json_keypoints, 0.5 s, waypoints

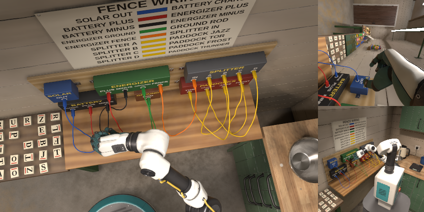R 464 -197 333, 73 37 -58, -34 92 18, 25, tips 15 19 124, 15 75 125, 6 43 74, -10 40 66, -21 39 59. Base. Camera 244 -340 1293, 26 -8 -96, -29 -96 0
{"arm": {"points": [376.4, -242.1, 402.1, 471.0, -217.8, 328.9, 456.0, -176.5, 336.8], "thumb": [15.2, 19.3, 124.4], "index": [15.2, 74.6, 125.3], "middle": [6.2, 43.3, 74.2], "ring": [-9.5, 40.2, 66.2], "little": [-21.3, 39.0, 59.2]}, "base": [0.0, 0.0, 0.000]}

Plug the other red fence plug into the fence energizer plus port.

{"done": true}
